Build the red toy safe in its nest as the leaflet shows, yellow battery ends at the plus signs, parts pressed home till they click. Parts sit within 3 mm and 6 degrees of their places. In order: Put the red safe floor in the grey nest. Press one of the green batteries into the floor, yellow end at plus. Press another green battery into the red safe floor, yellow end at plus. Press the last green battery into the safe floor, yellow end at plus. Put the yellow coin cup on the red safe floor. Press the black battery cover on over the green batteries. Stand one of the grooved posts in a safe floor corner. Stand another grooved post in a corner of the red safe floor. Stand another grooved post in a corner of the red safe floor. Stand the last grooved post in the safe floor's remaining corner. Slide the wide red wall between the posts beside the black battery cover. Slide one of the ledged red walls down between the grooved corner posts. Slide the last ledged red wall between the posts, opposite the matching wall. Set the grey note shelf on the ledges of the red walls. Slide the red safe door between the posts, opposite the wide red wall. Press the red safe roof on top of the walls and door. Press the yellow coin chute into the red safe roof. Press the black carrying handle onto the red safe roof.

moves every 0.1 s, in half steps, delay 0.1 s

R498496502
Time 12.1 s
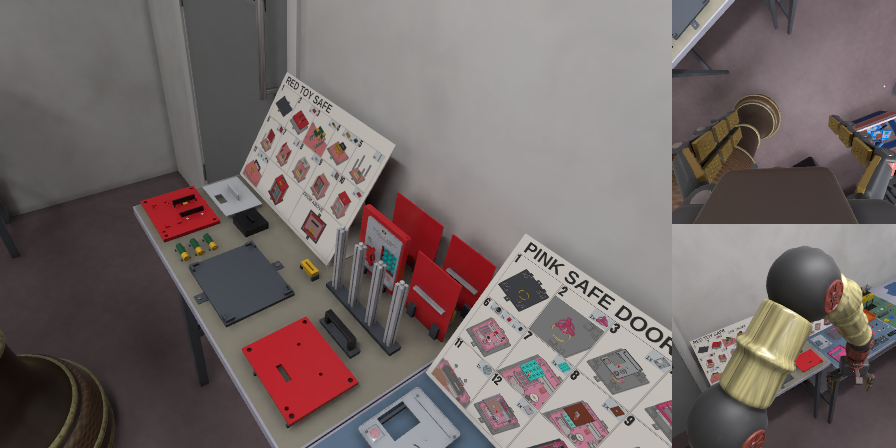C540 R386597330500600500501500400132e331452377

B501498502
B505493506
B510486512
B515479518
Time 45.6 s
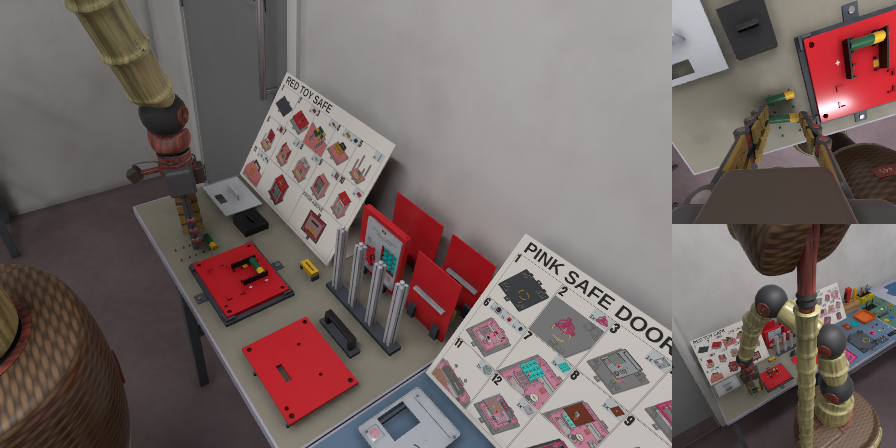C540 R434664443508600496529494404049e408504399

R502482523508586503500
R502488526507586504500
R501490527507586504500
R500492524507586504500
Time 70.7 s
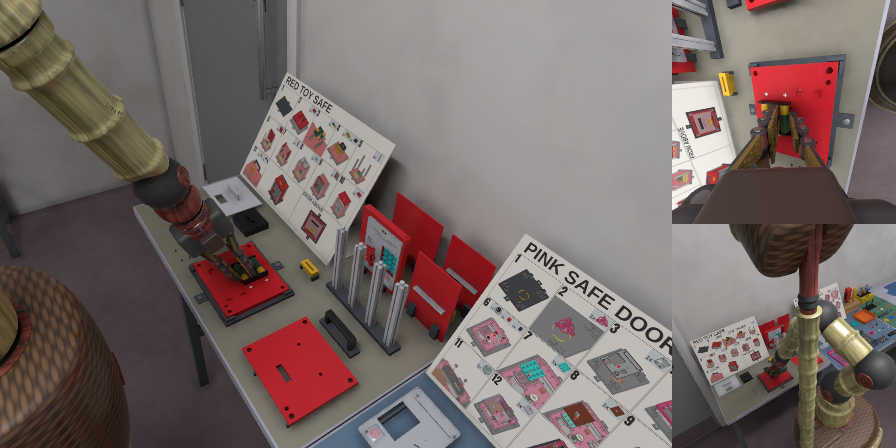C540 R462665417533591525426541447018e399515359

R495466489498496499540e487480487
R508446484494488498540e479474474
R531432480489478498540
R552426480486470500540
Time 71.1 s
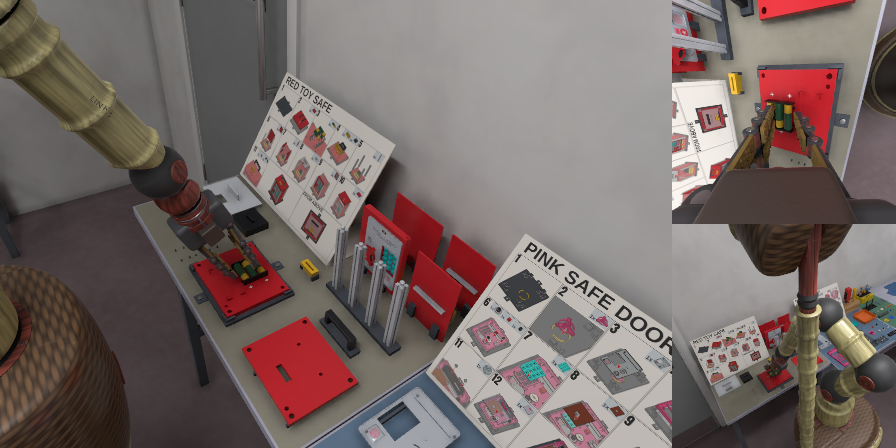C540 R463658415533591524429541442036e396512356

R567432483483468500540
R577434482480464501540
R584428479480458501540
R583426477481456499535
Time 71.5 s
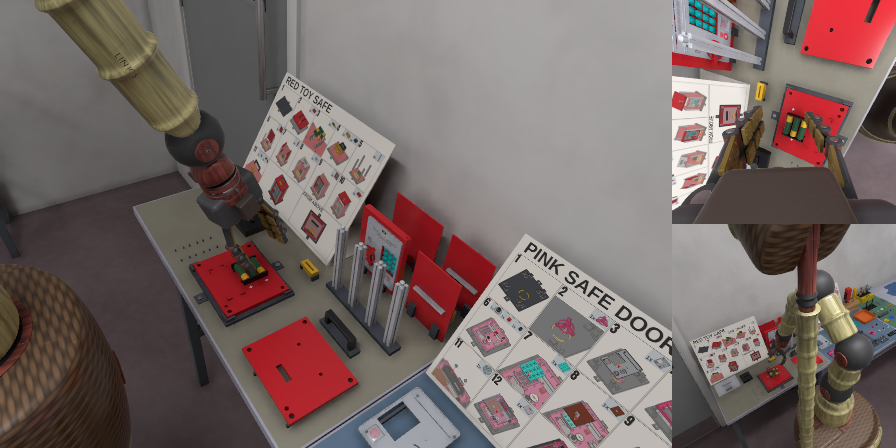C540 R477644412527594520446532422072e409494362

R586428476481454499500
R592434482480452501500
R595440487482450502500
R599448490482450502500
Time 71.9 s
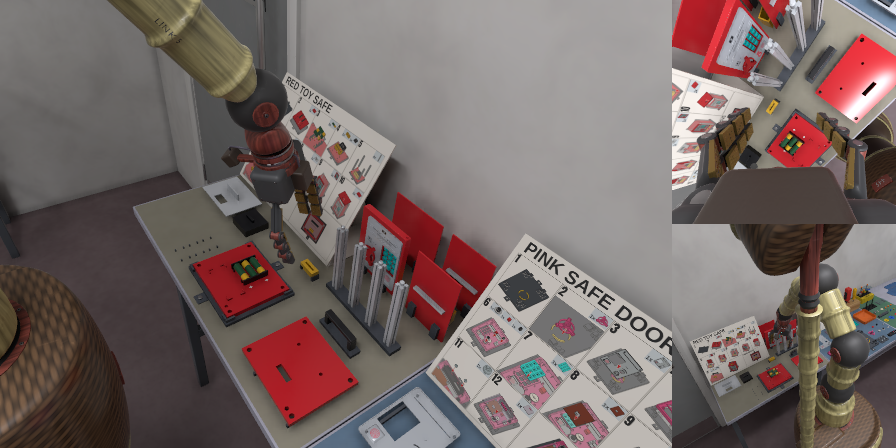C540 R498628408519597515480519404103e416492360

R602456492483452503500
R605466494484452502500
R608480498486450503500
R608492498486450503500
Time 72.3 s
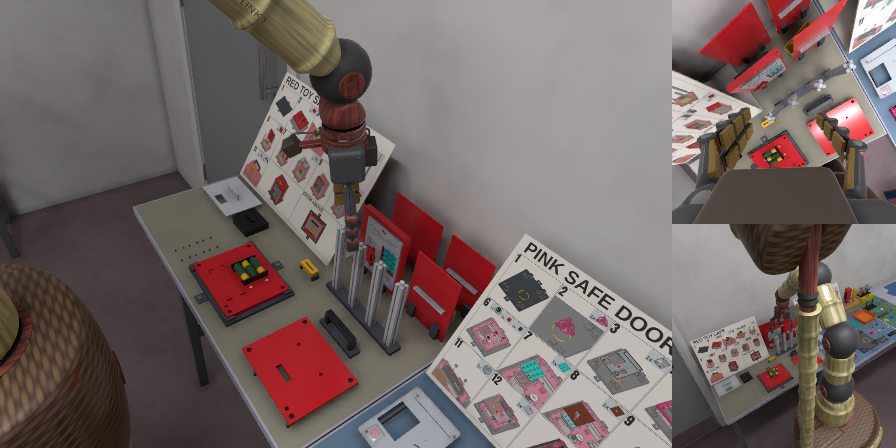C540 R517622407512599510512509401103e427495363

R608500498488452504500
R609502496491454503500
R608504493492456504500
R607508492492458504500
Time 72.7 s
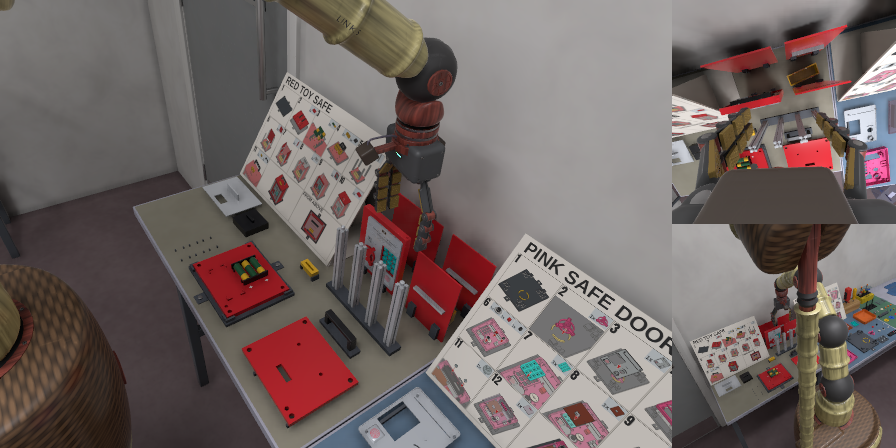C540 R541622407505600505545502411103e446505368

R603514495492462504500
R590522496493466503500
R560532497497476501500
R528544497498486499500
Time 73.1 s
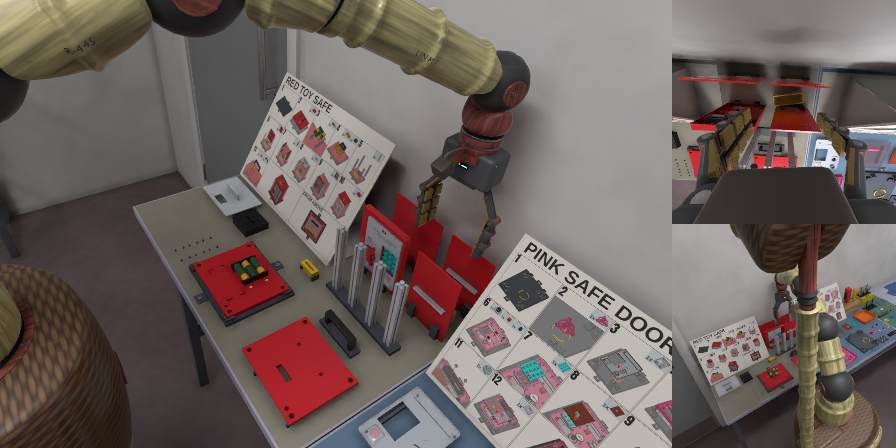C540 R561626406499600500568501426103e465522371

R507560500
R497576501
R496586502
R496584502
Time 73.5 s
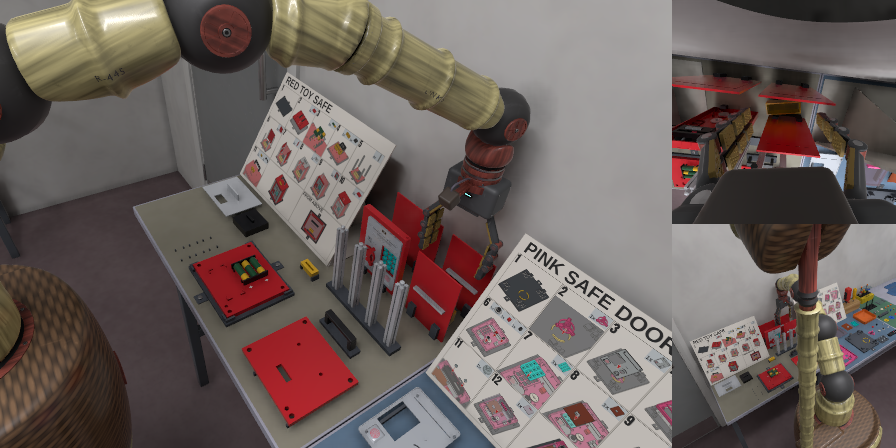C540 R564641405499600500570500429103e471532373

R496574499
R496556499
R497526501
hold
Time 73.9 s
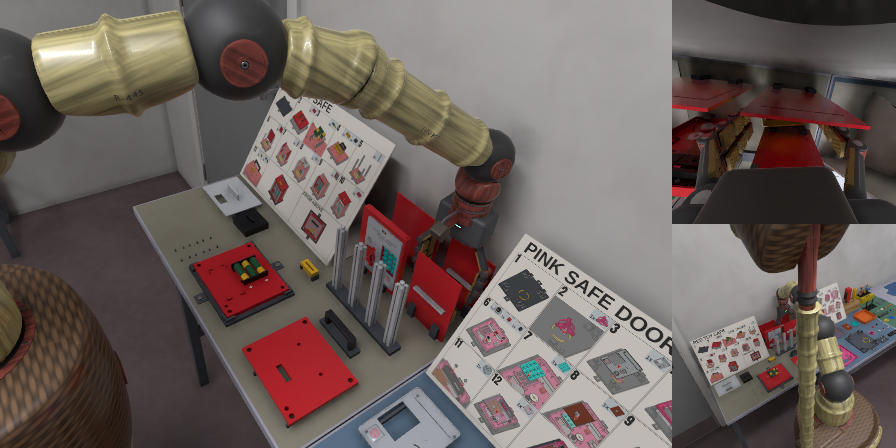C540 R564656405499600500570500429103e474539374

hold
hold
hold
hold
R494498501
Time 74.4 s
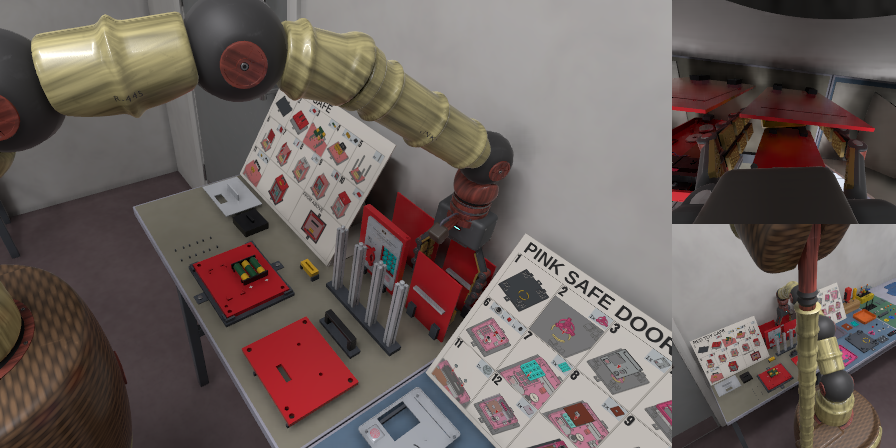C540 R564656406500600500570500429103e474540374

hold
R494496501
Re496550499
R497496501
hold
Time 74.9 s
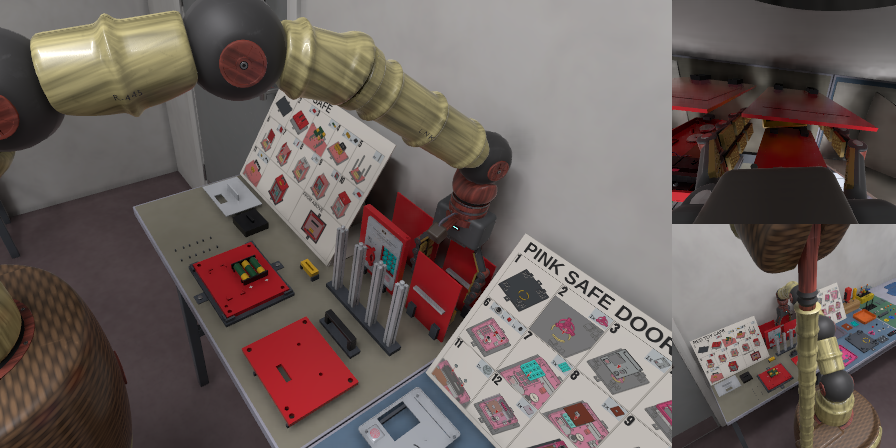C540 R563656406500600500570500429103e474539374

R497506498
R495520497
R492530494
R493534493
R493530493
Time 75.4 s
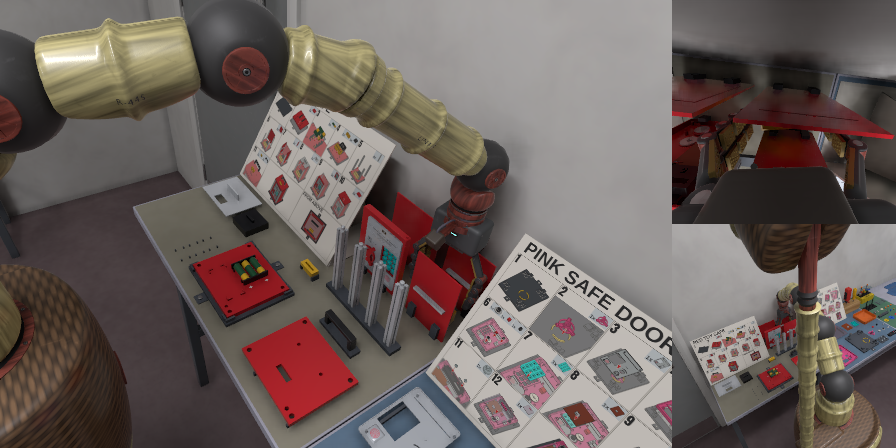C540 R563661405500600500570500429103e475542374

R493528493
R495518497
hold
hold
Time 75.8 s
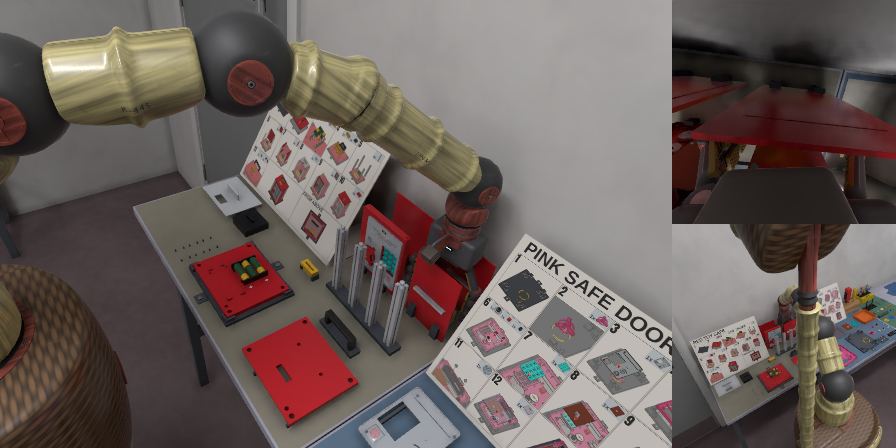C540 R562667404500600500570500429103e476544374

R497496501500498500460
R496496499500500500460
R497496501500500500460
hold
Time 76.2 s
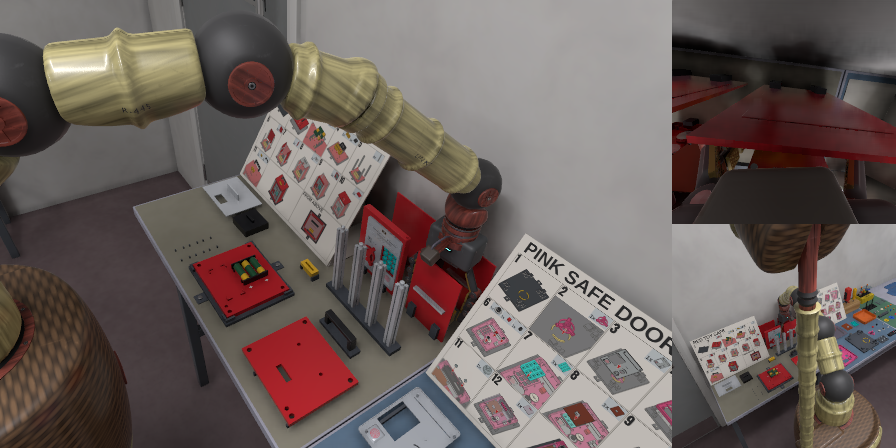C540 R562667404500600500570500429101e476544374

R497496501500500500460
R497496498500500500460
R497496498500500500490
R497496501500500500490
